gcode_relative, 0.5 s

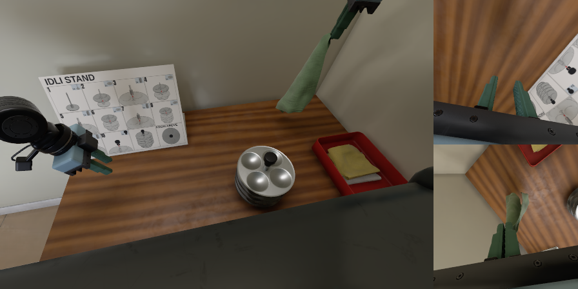R 576 -414 389, 22 -8 -97, -88 41 -23, 2. L 450 247 145, 5 -25 -97, 99 16 1, 29. Base. Camera 153 -14 567, 58 -12 -80, -20 -98 0

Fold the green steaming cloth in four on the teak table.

T1 G91 G1 X-2.0 Y9.7 Z3.2 A0.4 B0.4 C0.3 S3.6
